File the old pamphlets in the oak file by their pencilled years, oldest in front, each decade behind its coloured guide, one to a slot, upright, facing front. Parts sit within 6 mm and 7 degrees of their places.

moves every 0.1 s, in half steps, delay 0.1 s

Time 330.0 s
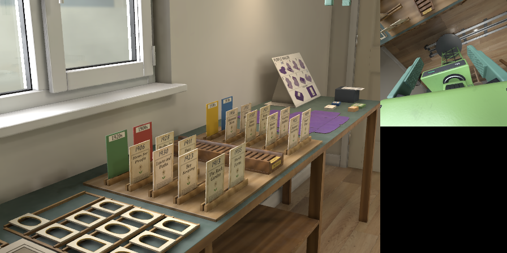C514 R603497580500600500568500574104e657344530

hold
B500500494
B500500479
B500500461
B500500449
B500500445
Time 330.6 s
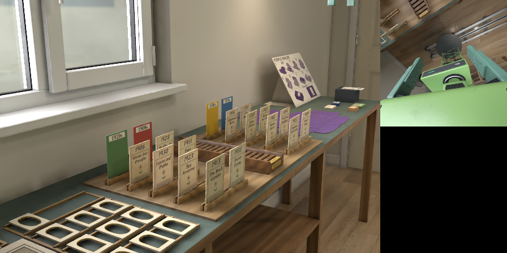C514 R609497585500600500573500568104e658344531

B500500452
B500500466
B500500485
hold
hold
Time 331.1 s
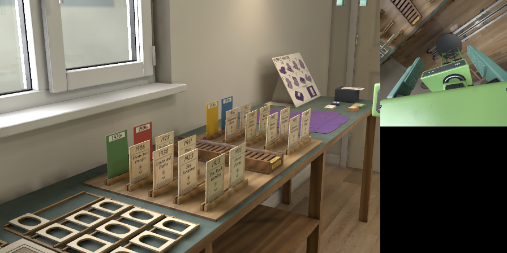C514 R618497594500600500581500558104e660344533

hold
hold
R492518517500496500500
R480540535501490502500
R471558552503486501500
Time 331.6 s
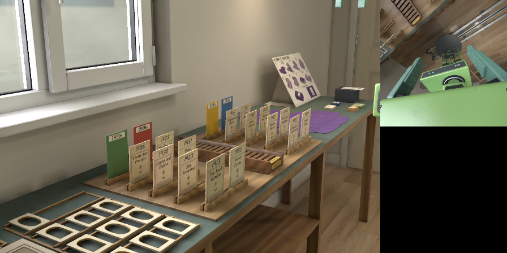C514 R616501597500600500579500561104e656345540

R470568557503486501500
R469572559503484503500
R468574562505482502500
R471574559506482504500
R470576557508482503500
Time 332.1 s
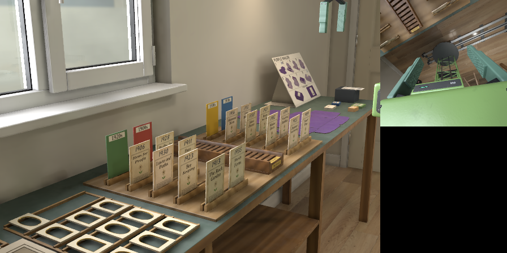C514 R609519611498600503570499572104e640351564

R470578557508480503500
R470578555509480505500
R472578556511480504500
R474580555511480504500
R475582553511480504500
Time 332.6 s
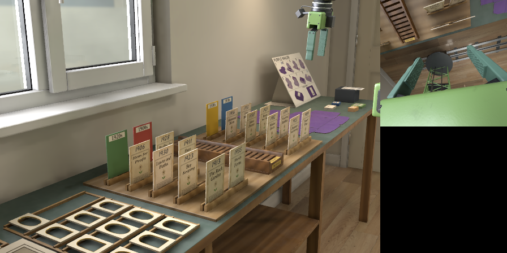C514 R600543628494599510554495584104e619368598

R478582554512480503500
R480582553515480504500
R481582550515480504500
R483582545514480502500
R487578541513480501500
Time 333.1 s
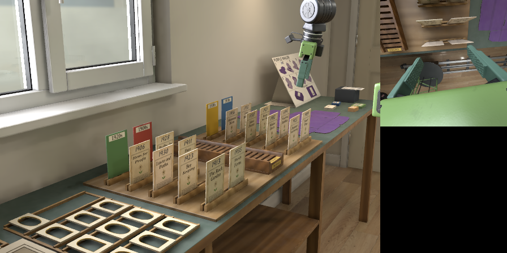C514 R595564641488597519539487591104e608384619

R491562530512484501500
R496544521508490503500
R499522512
R500506504502498499500
hold
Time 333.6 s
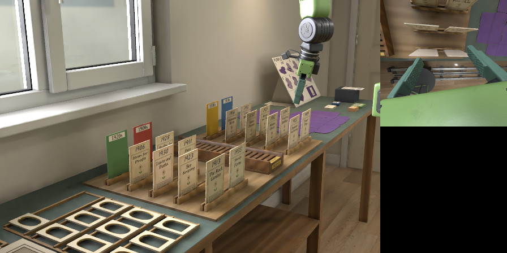C514 R593576648485596525529480594104e601400634

hold
hold
hold
hold
B500500504
B500500514
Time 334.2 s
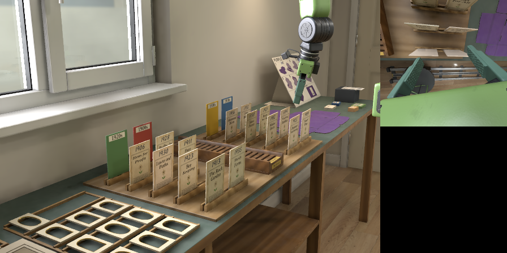C514 R593576647485596525529480594104e601400634

B500500529
B500500543
B500500555
B500500564
B500500569
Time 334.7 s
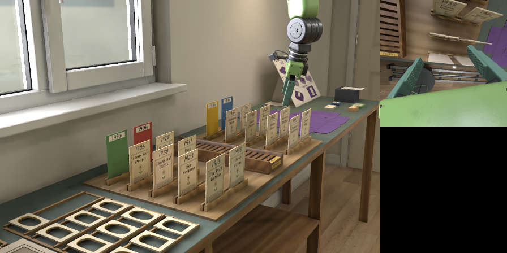C514 R574576634482596523514480597104e581400619

B500500571
B500500569
B500500563
B500500554
B500500543
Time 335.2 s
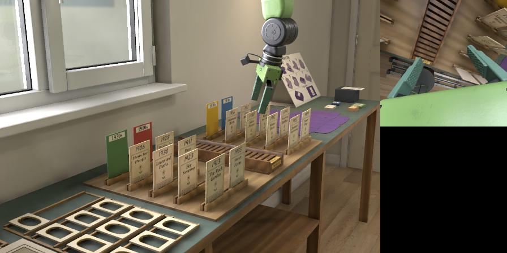C514 R547576604477596517489480597104e558400592

B500500529
B500500514
hold
hold
hold
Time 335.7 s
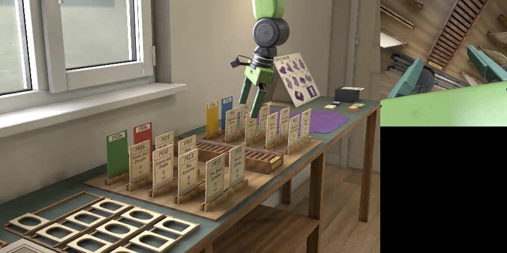C514 R541576594475596516482480596104e554400585

hold
R495496478496508502500
R486490454493516503500
R477488434491520504500
R475490424489524505500
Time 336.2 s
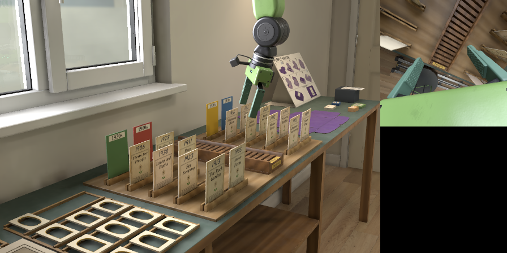C514 R540575589475596514488482598104e553399581

R471494419487526506500
R468496418487526506500
R468498418487528506500
R468500418487528506500
R468500422487526506500
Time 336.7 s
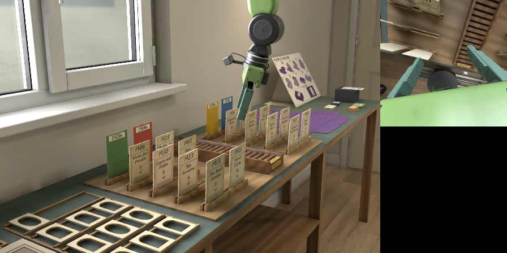C514 R532573567473596510514493599104e546397562

R469498424487526506500
R471496425487526506500
R474494426487526506500
R477494434486524504500
R482492440488522503500
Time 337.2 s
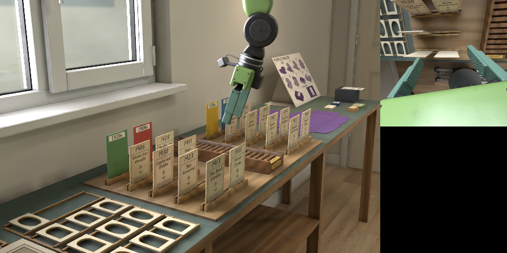C514 R523573546470595506538506592104e541397543

R486492454491520504500
R490492467493514503500
R495496485496506502500
hold
hold
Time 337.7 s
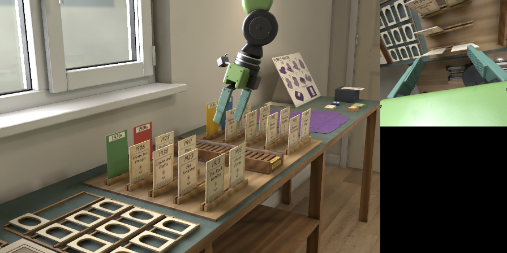C514 R520571535469595504552514584104e541395533

hold
hold
R506512508499502494500
R513528519500502485500
R518542527498502477500
R523550532497502473500
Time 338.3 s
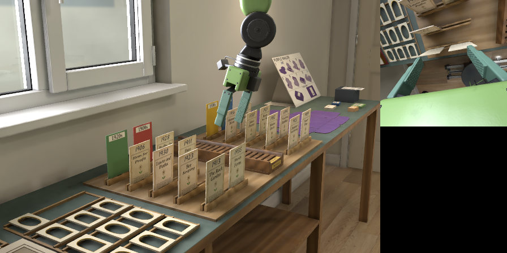C514 R521574537474596504553511584104e539397535

R525550533497502473500
R522546530496502476500
R518536521496502480500
R514526516498500486500
R506512508499500492500
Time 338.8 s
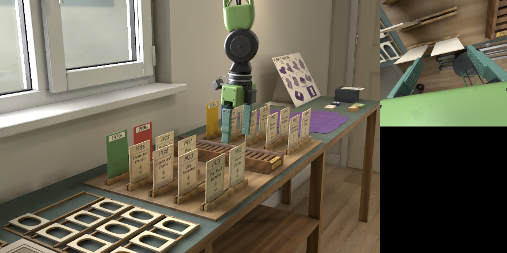C514 R527586545496600500556502583104e531407544

hold
R500500500
hold
hold
hold
R500530500
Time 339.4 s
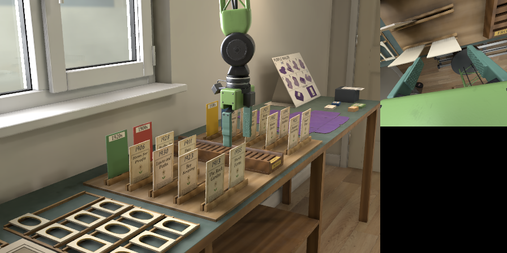C514 R528588546500600500556500583104e530409546

R500558500
R500560500
R502540499
R502518499
hold
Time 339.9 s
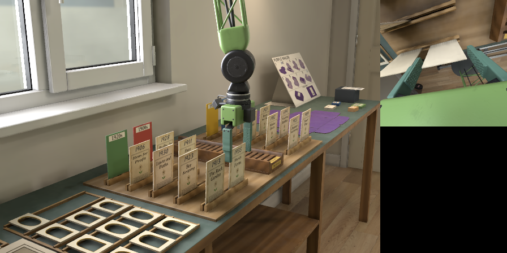C514 R528599546500600500556500583104e522420547

hold
hold
hold
R500500500
hold
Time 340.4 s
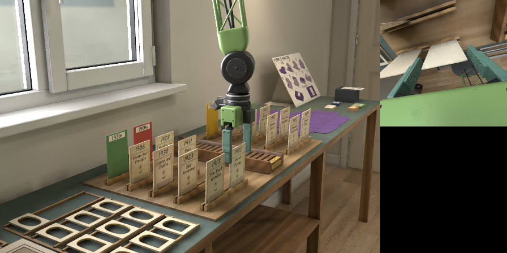C514 R528599546500600500556500583104e522421547

hold
R500500500500500500483
hold
hold
hold
hold
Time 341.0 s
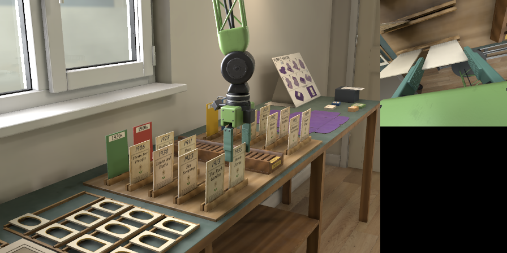C514 R528599546500600500556500583089e522421547

hold
R500488500
R501464497
R499438507
R491420524
R481420546
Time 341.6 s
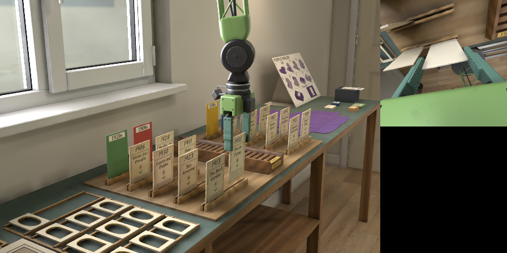C514 R528590547500600500556500583089e527413547

R472430565
R464440577
R461448585
R460452588
R460454588
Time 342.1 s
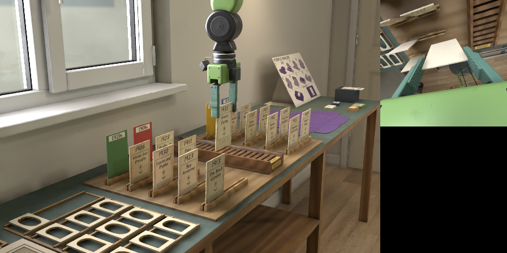C514 R519572567500600500556500583089e544397557

R460456588
R459458590
R458468593
R456480594
R457494596
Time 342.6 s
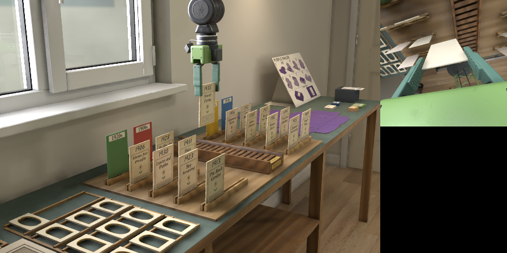C514 R507561594500600499556500583089e553394572

R455508596
R456520594
R459534590
R460544588
R461554585
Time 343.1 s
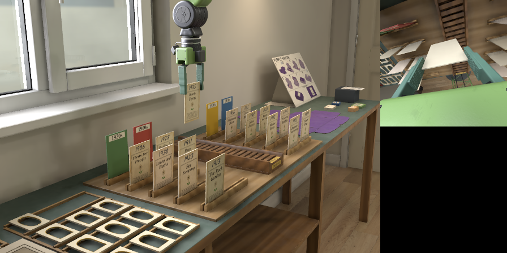C514 R496566617500600499556500583089e550403584

R464558577
R468558571
R472548560
R479536546
R486522528
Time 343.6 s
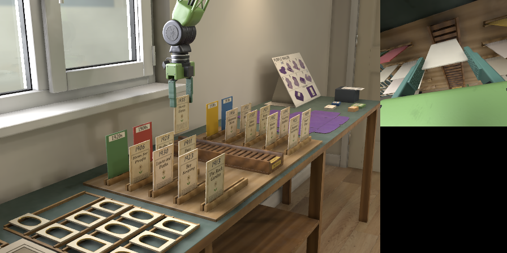C514 R487581638500600499556500583089e542423600

R496510511
hold
hold
hold
hold
R500518500
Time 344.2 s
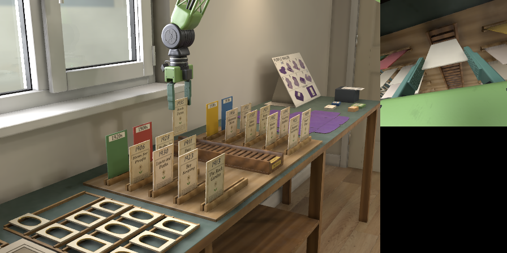C514 R486582639500600500556500583089e542425601

R500538500
R499548503
R500544500
R500536500
R500530500
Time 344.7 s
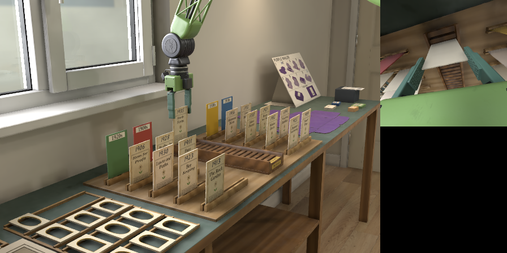C514 R486591639500600500556500583089e538431604

R500524500
R500520500
hold
hold
hold
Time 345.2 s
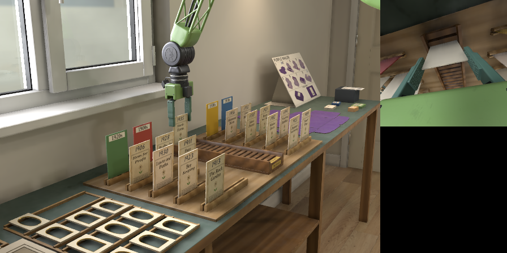C514 R486597639500600500556500583089e536436605

hold
hold
hold
R500500500500500500515
hold
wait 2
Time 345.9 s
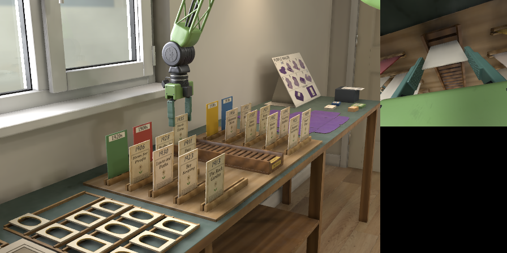C514 R486597639500600500556500583096e536436605

hold
hold
R500488500
R500464500
R499442487
R496428467
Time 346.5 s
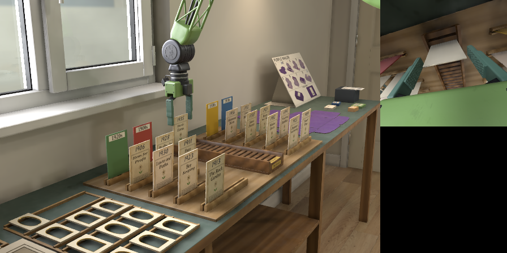C514 R486592639500600500556500583104e539430603

R494438441
R493460420
R489480406
R490492402
R489494400
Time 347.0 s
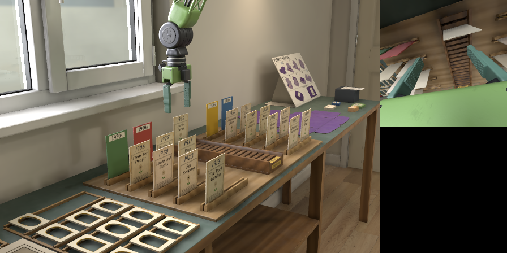C514 R484581622500600500556500583104e539420591

R489496400
R489496400
R491496401
R490496402500500500500
R490498402
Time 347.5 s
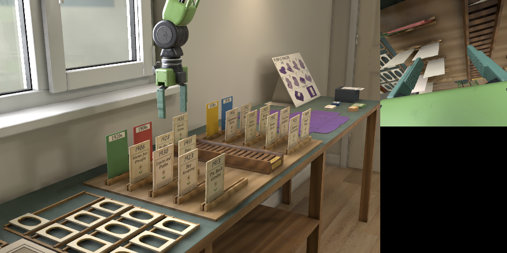C514 R481579592500600500556500583104e533414569

R489500400
R491504401
R490510402
R490516402
R489522406
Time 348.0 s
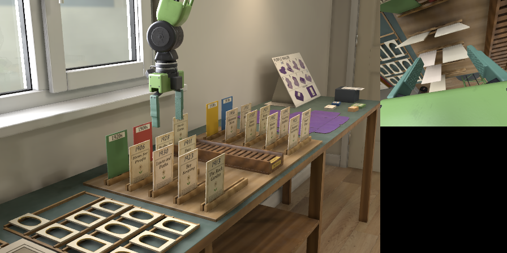C514 R479580567500600500556500583104e529413554

R491528414
R493528431
R495526450
R497516469
R499508487
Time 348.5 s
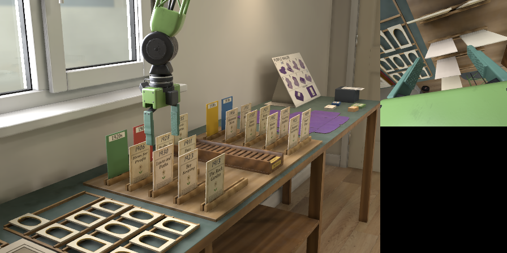C514 R476587546500600500556500583104e522418539

hold
hold
hold
hold
R500530500
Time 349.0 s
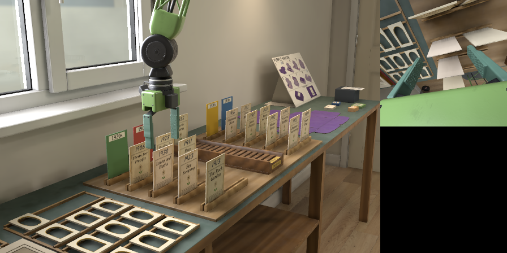C514 R476588545500600500556500583104e522418538

R498556501
R498558501
R500540500
R500520500
hold
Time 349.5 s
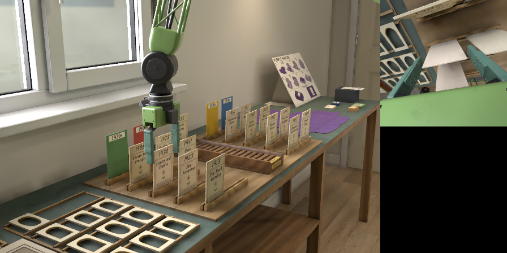C514 R476599545500600500556500583104e516427539

hold
hold
hold
R500500500500500500483
hold
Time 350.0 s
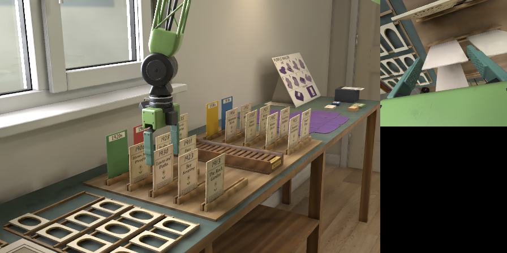C514 R476600545500600500556500583104e516428539

hold
hold
R502496499
R502476499
R502452499
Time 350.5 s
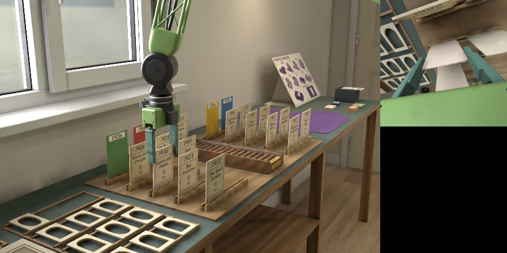C514 R476599545500600500556500583089e516427539

R502426499
R502410499
R502400499
R503398503
R507404521
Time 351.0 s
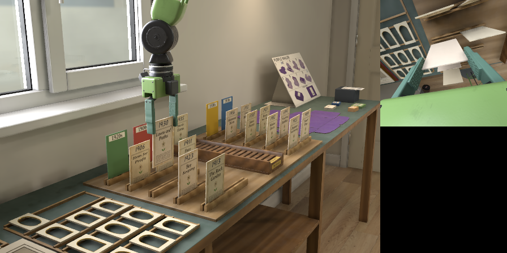C514 R477576545500600500556500583089e527411538

R512414543
R515436568
R517456584
R519474597
R520484600
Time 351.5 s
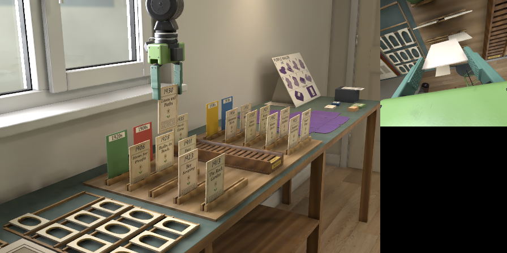C514 R481557564500600500556500583089e542397549

R518492601
R518498599
R519504599
R519512599
R519522599
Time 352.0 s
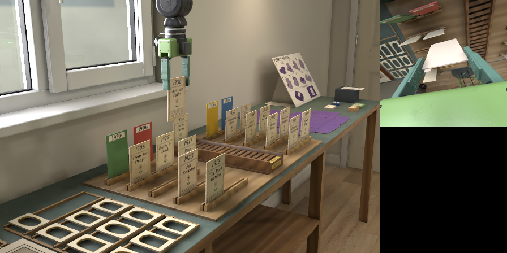C514 R486557588500600500556500583089e546397563

R519532597
R519540592
R517546589
R516554585
R516558580
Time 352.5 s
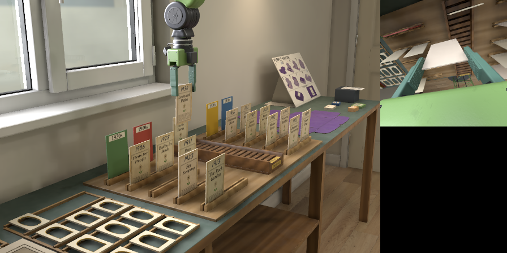C514 R491567614500600500556500583089e546405582

R513558575
R512554567
R512544552
R507530536
R504516520
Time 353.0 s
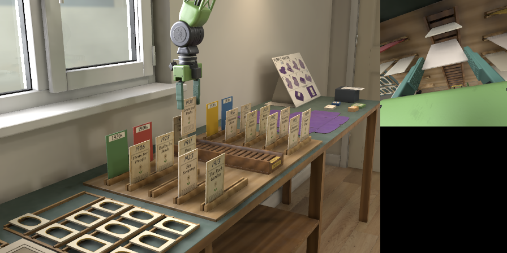C514 R495581632500600500556500583089e544418598

hold
hold
hold
hold
R501518497
R501538497
